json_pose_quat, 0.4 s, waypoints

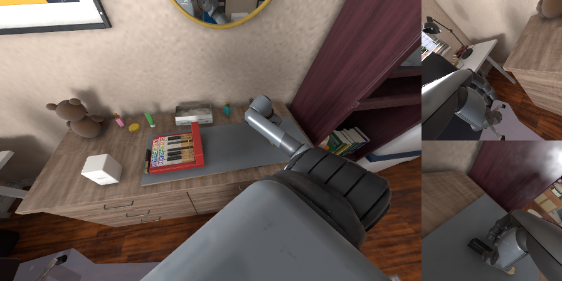R 350 -654 60, 1 0 -100, -38 -92 0, 21, tips 17 28 124, 25 66 125, 6 65 125, -13 40 66. L 437 455 177, 2 -1 -100, -90 -43 -2, 23, tips 17 -27 124, 25 -67 125, 6 -67 125, -14 -68 121. Base. Head -38 52. Camera 110 -81 649, 49 -36 -79, -61 -79 -2
{"right": {"position": [0.350, -0.654, 0.060], "rotation": [0.000, 0.981, -0.196, 0.005], "gripper": 0.021, "thumb": [0.017, 0.028, 0.124], "index": [0.025, 0.066, 0.125], "middle": [0.006, 0.065, 0.125], "ring": [-0.013, 0.040, 0.066]}, "left": {"position": [0.437, 0.455, 0.177], "rotation": [0.002, -0.846, 0.533, -0.011], "gripper": 0.023, "thumb": [0.017, -0.027, 0.124], "index": [0.025, -0.067, 0.125], "middle": [0.006, -0.067, 0.125], "ring": [-0.014, -0.068, 0.121]}, "base": [0.000, 0.000, 0.000], "head": [-0.655, 0.902]}

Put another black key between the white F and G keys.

{"right": {"position": [0.350, -0.654, 0.048], "rotation": [0.001, 0.981, -0.196, 0.006], "gripper": 0.017, "thumb": [0.017, 0.030, 0.124], "index": [0.025, 0.064, 0.125], "middle": [0.006, 0.064, 0.125], "ring": [-0.013, 0.040, 0.067]}, "left": {"index": [0.025, -0.066, 0.125], "ring": [-0.015, -0.068, 0.121]}}
